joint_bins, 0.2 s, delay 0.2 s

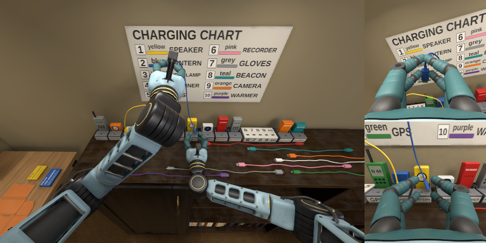R joints 35 25 -79 96 126 71 9, 566 -58 81, 100 -1 0, -1 -100 1, 20, tips 19 -19 131, 19 18 131, -19 19 131, -19 -18 131. L joints 46 7 -47 125 153 87 -63, 542 38 400, 100 0 1, 0 -97 -25, 0, tips 19 3 131, 19 -6 132, -19 -13 130, -19 13 130. Torso joints 871. Base. Head 0 43. Camera 137 0 577, 73 0 -68, 0 -100 0

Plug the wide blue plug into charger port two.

128 128 128 128 128 128 128 46 128 128 128 128 128 128 128 128 128 128 128 128 129 126 127 126 127 129 128 0 128 128 128 128 128 128 128 128 128 128 128 128 128 128 128 128 128 128
